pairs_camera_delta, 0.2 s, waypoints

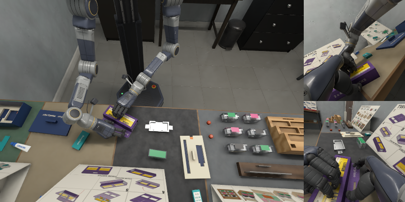R -186 144 774, 34 15 93, 77 51 -37, 74, tips 11 3 124, 24 92 126, 6 92 125, -10 40 66, -21 39 60. L -196 64 808, -44 76 47, 39 -31 86, 39, tips 15 -18 125, 21 -73 125, 4 -73 125, -12 -73 122, -27 -75 109. Base. Camera 1570, 1 -49 -87

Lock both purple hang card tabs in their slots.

R: position x=-2 y=+5 z=-1 rotation rx=+0.3 ry=+0.3 rz=+0.1 grip=+2 thumb thumb_x=+10 thumb_y=-3 thumb_z=+1 index index_x=+0 index_y=+0 index_z=+0 ring ring_x=+0 ring_y=+0 ring_z=+0 little little_x=+0 little_y=+0 little_z=+0 | L: position x=+0 y=+3 z=+1 rotation rx=+1.6 ry=+1.1 rz=-0.6 grip=-16 thumb thumb_x=-1 thumb_y=-7 thumb_z=-1 index index_x=+0 index_y=-1 index_z=+0 middle middle_x=+0 middle_y=+1 middle_z=+0 ring ring_x=+0 ring_y=+0 ring_z=+0 little little_x=+0 little_y=+0 little_z=+0 | base forward=+0 left=+0 turn_left=+0.0
